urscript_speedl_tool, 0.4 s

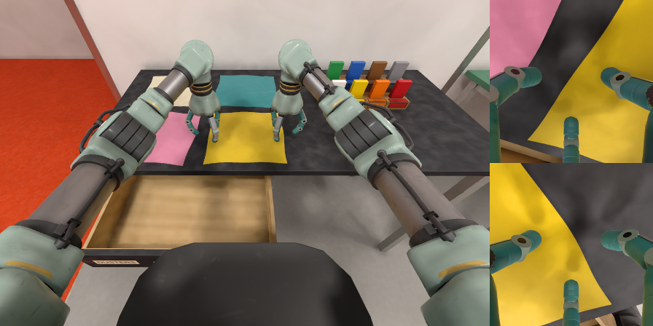R 128 470 556, 0 100 0, 50 0 -86, 68, tips 0 -42 147, 36 21 146, -37 21 147. L -121 470 552, 0 100 0, 49 0 87, 68, tips 0 42 147, 37 -21 147, -36 -21 147. Base. Head 0 49. Camera 1298, 0 75 66, 100 0 0

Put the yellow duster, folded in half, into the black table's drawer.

speedl(in_tool([0.000, 0.000, -0.001, 0.00, 0.00, 0.00]), a=5) # right
rq_move(132) # right
set_thumb([0.000, 0.000, 0.000]) # right
set_index([0.000, 0.000, 0.000]) # right
set_middle([0.000, 0.000, 0.000]) # right
speedl(in_tool([0.000, 0.000, -0.001, 0.00, 0.00, 0.00]), a=5) # left
rq_move(133) # left
set_thumb([0.000, 0.000, 0.000]) # left
set_index([0.000, 0.000, 0.000]) # left
set_middle([0.000, 0.000, 0.000]) # left
set_base([0.007, 0.000, 0.000])
set_head([0.00, 0.00])
